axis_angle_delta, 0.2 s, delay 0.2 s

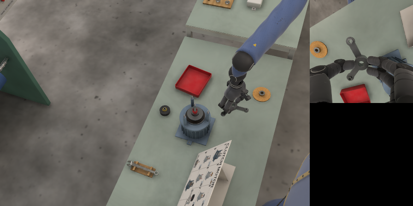R 569 -221 156, -1 0 -100, 32 95 0, 29, tips 0 -27 159, 15 24 161, -15 24 160. Base. Camera 239 701 1700, 37 -40 -84, -83 -54 -11

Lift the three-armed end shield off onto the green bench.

position: -0.7 -0.7 -3.6; rotation: -0.19 -0.98 -0.09 0.1; gripper: 1.4; thumb: 0.0 1.9 -1.1; index: 0.0 -1.5 -0.7; middle: 0.0 -1.6 -0.7
base: 0.0 0.0 0.0
